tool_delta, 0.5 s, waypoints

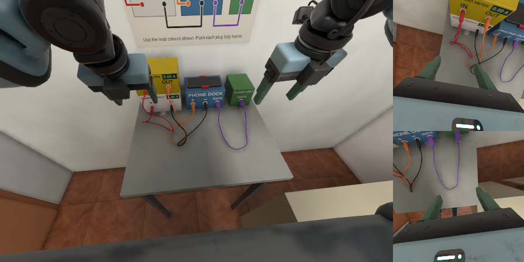R 195 219 280, -3 98 18, 98 0 19, 80. L -153 230 284, -5 93 37, 99 1 10, 79. Base. Head -5 52. Camera 424, 0 79 62, 100 0 0

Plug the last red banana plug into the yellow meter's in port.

R500500500 L497501498500500500500 B500500500
